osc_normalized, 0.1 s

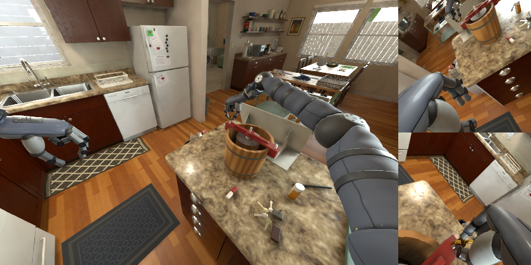R 710 -248 1154, 1 1 -100, 59 81 1, 4, tips 15 34 124, 15 60 126, 7 45 63, -10 43 56, -22 41 51. L 418 300 1244, 0 0 -100, -62 78 0, 30, tips 15 -24 124, 24 -69 125, 6 -69 125, -10 -40 66, -21 -39 59. Base. Camera 136 -11 1513, 79 -10 -61, -12 -99 0

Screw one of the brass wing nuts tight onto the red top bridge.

[-0.001, 0.000, -0.015, 0.000, 0.000, 0.000, 1.00, 0.000, 0.000, 0.000, 0.000, 0.000, 0.000, 0.000, 0.000, 0.000, 0.000, 0.000, 0.000, 0.000, 0.000, 0.000, 0.000, 0.000, 0.000, 0.000, 0.000, 0.000, 0.39, 0.000, 0.000, 0.000, 0.000, 0.000, 0.000, 0.000, 0.000, 0.000, 0.000, 0.000, 0.000, 0.000, 0.000, 0.000, 0.000, 0.000, 0.000]
